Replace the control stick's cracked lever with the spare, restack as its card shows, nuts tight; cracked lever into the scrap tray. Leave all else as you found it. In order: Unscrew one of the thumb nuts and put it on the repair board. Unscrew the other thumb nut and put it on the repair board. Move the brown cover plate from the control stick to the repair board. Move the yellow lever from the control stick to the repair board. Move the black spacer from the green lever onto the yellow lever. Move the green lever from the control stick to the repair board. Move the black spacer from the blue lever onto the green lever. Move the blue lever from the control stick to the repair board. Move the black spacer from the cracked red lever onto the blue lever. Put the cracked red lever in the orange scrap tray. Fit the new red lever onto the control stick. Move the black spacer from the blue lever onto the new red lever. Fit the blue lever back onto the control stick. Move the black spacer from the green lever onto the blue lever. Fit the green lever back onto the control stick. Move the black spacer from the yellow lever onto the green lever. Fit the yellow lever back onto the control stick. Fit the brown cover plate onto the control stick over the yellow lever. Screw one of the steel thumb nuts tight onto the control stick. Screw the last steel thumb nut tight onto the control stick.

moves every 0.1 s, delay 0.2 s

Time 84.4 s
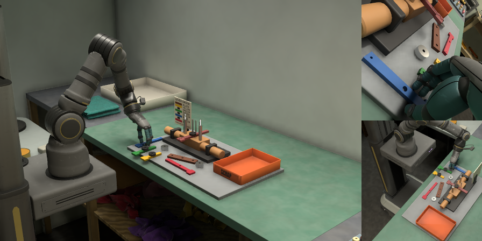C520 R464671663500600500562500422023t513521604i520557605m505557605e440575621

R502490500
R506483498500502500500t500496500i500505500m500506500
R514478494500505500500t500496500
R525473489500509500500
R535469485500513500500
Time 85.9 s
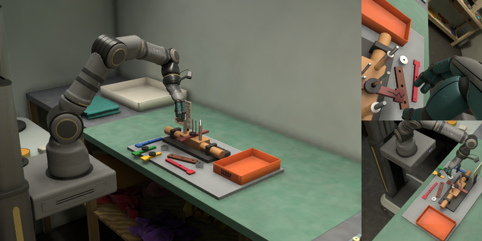C520 R498641649499600500520500402034t513516604i520562605m505563605e445576613

R517504507500506499500
hold
hold
R501500501
hold
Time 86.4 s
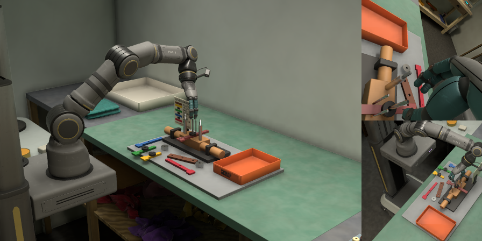C520 R509640651500600500506500400034t513516604i520562605m505563605e453585619

hold
R500505500
R500511499
R500520499
R500527500
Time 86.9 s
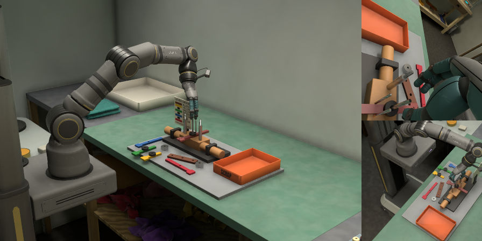C520 R509641651500600500506500400034t513516604i520562605m505563605e453585620

R500532500
R500532500
R500528499e507508499
R500521499t500503500i500497500m500498500
R500513499t500505500i500495500m500495500
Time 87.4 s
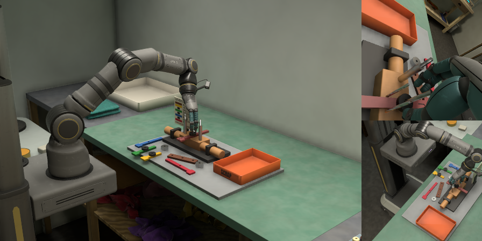C520 R509652651500600500506500400034t513516604i520562605m505563605e454587620

R500506500i500495500
Rt500504500i500495500m500495500
R501501500t500503500i500495500m500495500
Rt500503500i500495500m500495500
Rt500499500i500499500m500501500
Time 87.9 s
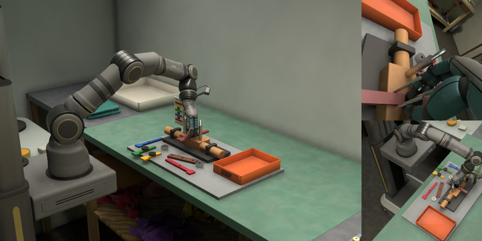C520 R509657651500600500506500400022t513522604i520556605m505557605e456589620

R500500500t501505499i499498499m500499499
Rt501511497i499496498m500497498
Rt502514496i499494498m500494498
R500499500t501512497
R500494500i499493498
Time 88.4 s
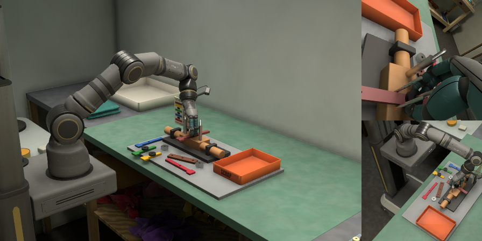C520 R509657651500600500506500400019t512524604i520555605m506555605e456589620

R500487500m499494498
R500480500t502509498i499494499m499495499
R500476499t501507498i499495499m500497499
R501474499
R501474499
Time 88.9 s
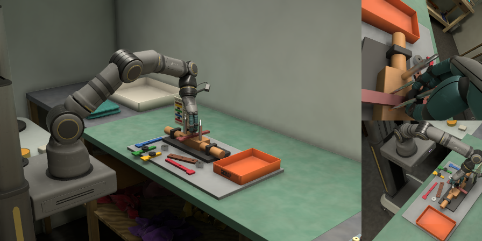C520 R509653651500600500506500400019t513524604i520555605m505555605e455588620

R501473500
R500474500
R500476500
R500480499
R500486500
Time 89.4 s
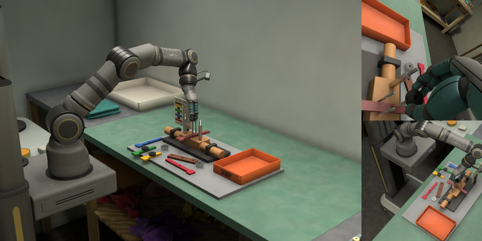C520 R509642651500600500506500400019t512523604i520555605m505555605e453585620

hold
hold
hold
hold
R496500496500498500500
R490501493500496500500
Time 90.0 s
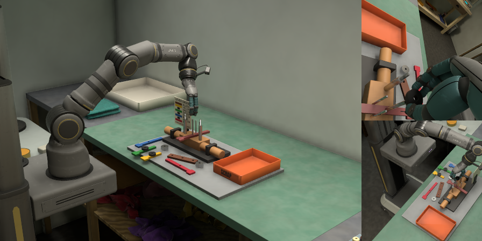C520 R509638651500600500506500400019t512523604i520555605m505555605e452585620

R480505492500492500500
R472510494500488500500e481476482
R464518503500484500500e480478486
R460526512500481500500t502509498i499494499m500496499
R457531520500480500500t502511497i499494498
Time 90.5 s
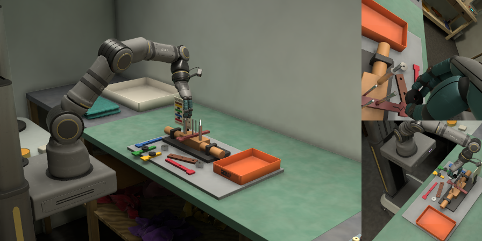C520 R502640649500600500516500401019t512523604i520555605m505555605e448579616

R456534525500479501500t502512497i499493498m499495498
R455535526500479501500
R455536526500479501500t501510497
R457534525500481500500t501512497
R461532523500482500500t501510498e499505512
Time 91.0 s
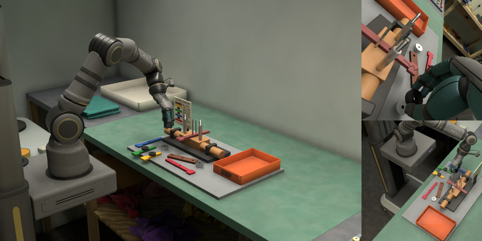C520 R484653658500600499544500410018t513524604i520555605m505554605e441574615

R469529519501486500500t501508498i499494498m501497499
R478526513501489501500t501506499i499496499m500498500
R488521507t500502500i500499500m500499500
R495517503t500500499i500501500m499500500
R499510501t500499500i500501500m500501500
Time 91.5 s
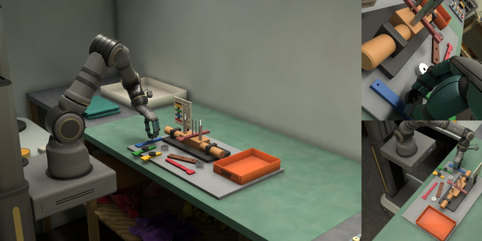C520 R470666667500600500563500422019t513523604i520555605m505554605e440576621

R500505500500500500500t500499500i500502500m500502500
Rt500498500i500503500m500503500
Rt500495500i500506500m500506500
Rt500496500
Rt500497500
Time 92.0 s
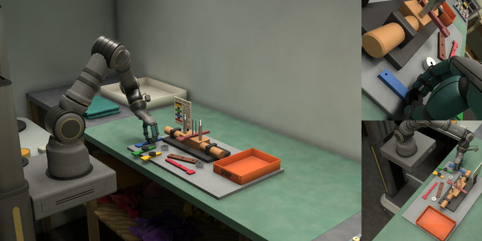C520 R469670667500600500564500423025t512520604i520558605m505557605e442577622

Rm501502500
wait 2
R501494499
R503488499t500503500i500497500m500497500
R509481495t501502500i500499500m500499500
R517477490t501506499i499497499m500497499
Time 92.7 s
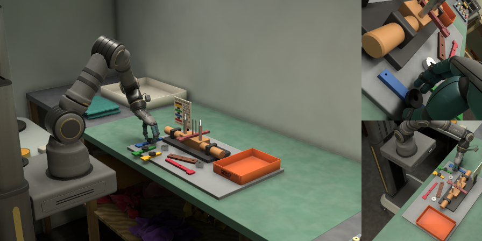C520 R469669667500600500564500423033t512517604i520562605m506562605e441577622

R527473483t500501500i500499500m500499500
R536470478t500504500i500497500m500498500
R542468474t500499501i500499501
R545467472t500502500i500499500
R545466472500501500500t500507498i500496499m500496499e498493481
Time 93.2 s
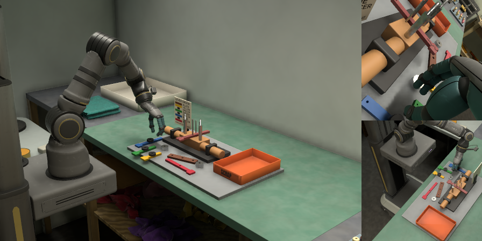C520 R477660663500600500564500423026t513521604i520559605m505559605e439573616

R545466472t499500500i500499500m500499500
R541469475t500498500
R536473477t500496501m500501501
R527479483
R520485488
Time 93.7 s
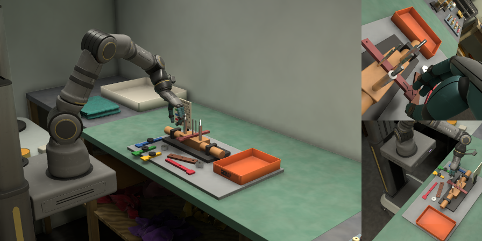C520 R497645651499600500563501423022t513522604i520557605m505557605e437570608

R511492493
hold
R502499499
hold
hold
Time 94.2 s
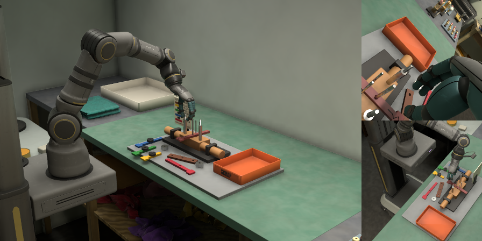C520 R503640646500600500563500423024t513521604i520557606m506558605e437569607

hold
R499504501500504500500
R498510502500508500500
R499520502
R500529501500505500500
R500535500
R500538500
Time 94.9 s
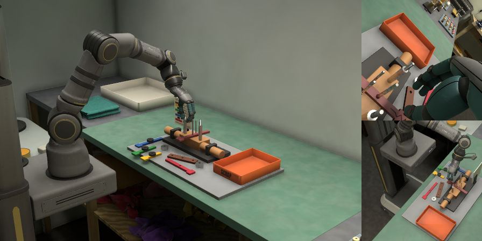C520 R503644647500600500558500418024t513521604i520557606m506558605e440571609

R500534500
R500527500t500503500i500496500m500497500
R500516500t500505500i500494500m500495500e508506500
Rt500505500i500494500m500495500
Rt500504500i500494500m500495500
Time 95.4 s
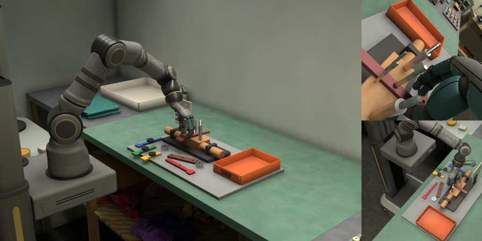C520 R503657647500600500557500418023t513521604i520557606m505557605e444574611

Rt500504500i500494500m500495500
Rt500504500i500499499m500494500
Rt500501500i499497499m500499499
Rt501508498i499493498m499496498
Rt501515495i498489497m499492496
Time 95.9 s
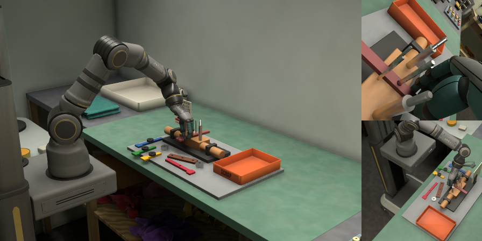C520 R502659647500600500557500418011t513527605i520551606m506550606e446575610

Rt502519492i498487495m499490495
hold
R500499500t502519492i497487495m500489495
Rt502519493
R501499500500497500500
R501498498500494500500
R502493498500493500500
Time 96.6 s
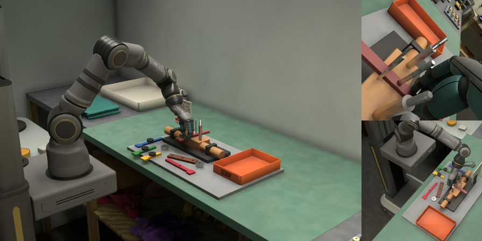C520 R502659647500600500557500418009t513528604i520549606m506550605e446575610

R501487498500495500500
R501482499500497500500
R500477499
R500474500
R501472500
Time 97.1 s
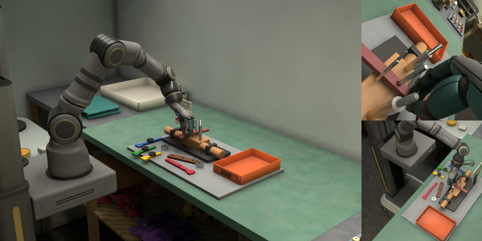C520 R503655646500600500563500422009t513528604i520549606m506549605e442573608

R501471500
R501471500
R500473500
R500476500
R500482500
